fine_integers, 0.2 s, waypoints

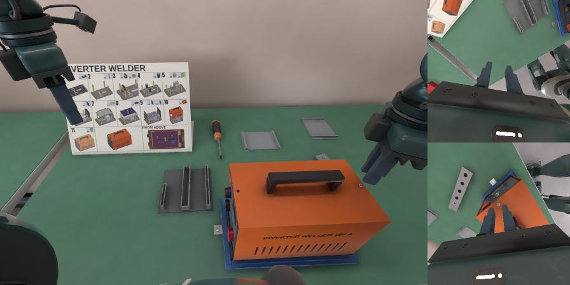R 433 -183 1008, -1 0 -100, -99 12 1, 18. L 329 370 1097, -1 0 -100, -50 -87 0, 30. Base. Head 17 41. Camera 110 25 1296, 72 23 -66, 30 -95 0
43273,-18319,100754,20805,-23447,-52,1761,32852,36952,109716,30328,-8098,-125,2979,0,0,0,3054,7170

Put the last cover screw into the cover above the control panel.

43995,-18616,100854,20805,-23446,-52,2062,32850,36954,109717,30329,-8098,-124,2979,0,1,0,3060,7167
